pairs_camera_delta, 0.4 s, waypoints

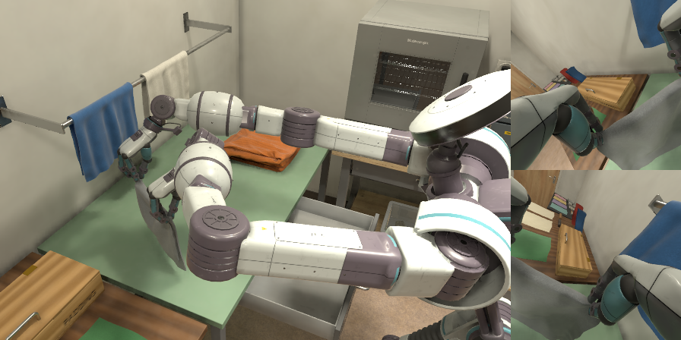R -402 18 1457, -11 84 53, -83 22 -51, 0, tips 20 40 153, 31 59 154, 7 60 154. L -271 136 1299, -10 85 52, 84 -21 51, 0, tips 21 -40 153, 29 -60 154, 6 -58 153. Base. Camera 1938, 1 -82 -57

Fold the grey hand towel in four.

R: position x=+14 y=+11 z=+20 rotation rx=-0.3 ry=+0.3 rz=+0.8 thumb thumb_x=+4 thumb_y=+33 thumb_z=-12 index index_x=-4 index_y=-18 index_z=-8 middle middle_x=-1 middle_y=-8 middle_z=-5 | L: position x=+17 y=+11 z=+21 rotation rx=-0.2 ry=+1.4 rz=+1.5 thumb thumb_x=+4 thumb_y=-31 thumb_z=-12 index index_x=+0 index_y=+20 index_z=-9 middle middle_x=+1 middle_y=+7 middle_z=-4 | base forward=+0 left=+0 turn_left=+0.0
